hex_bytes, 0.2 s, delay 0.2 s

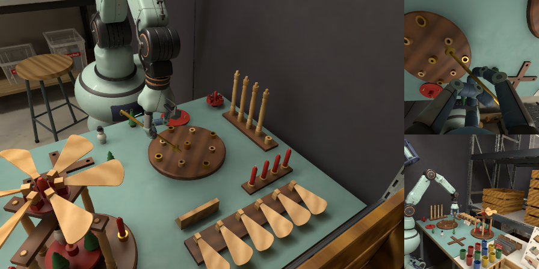R -111 488 622, -10 100 -1, -99 -10 -11, 16, tips 0 27 101, 10 4 146, -9 4 147. Base. Camera 1432, 2 62 78, 100 -4 0

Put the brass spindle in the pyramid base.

79977C75F62E803816FDB800800800800800800800800800800800800
